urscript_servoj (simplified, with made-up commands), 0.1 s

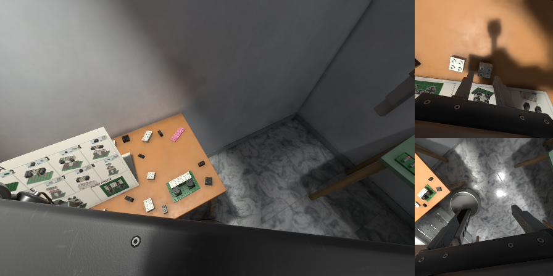R joints 159 47 -128 126 -81 44 147, 370 -350 522, 0 0 -100, 18 -98 0, 110. L joints 62 94 -125 125 -31 -29 132, 151 504 60, 0 -1 -100, -47 88 0, 40. Torso joints 835. Camera 120 7 738, 55 6 -83, 10 -99 0
right: servoj([2.7741, 0.8263, -2.2295, 2.2009, -1.4106, 0.7746, 2.5637])
right: rq_move(0)
left: servoj([1.0776, 1.6393, -2.1804, 2.1886, -0.5440, -0.5067, 2.3073])
left: rq_move(161)
set_torso([0.835])

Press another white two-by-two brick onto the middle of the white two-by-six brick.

right: servoj([2.7748, 0.8273, -2.2296, 2.2025, -1.4109, 0.7740, 2.5642])
left: servoj([1.0544, 1.6155, -2.2043, 2.1552, -0.4848, -0.5012, 2.3191])
